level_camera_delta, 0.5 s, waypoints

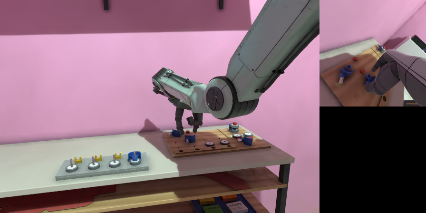R 113 318 880, 0 100 0, 90 0 43, 27, tips 19 24 148, 19 88 150, 8 52 89, -13 48 80. Base. Camera 378, -1 23 97, 100 4 0

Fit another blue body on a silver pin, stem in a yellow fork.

R500524500500499500501t500500500i500500500m500500500r500500500 B500500500
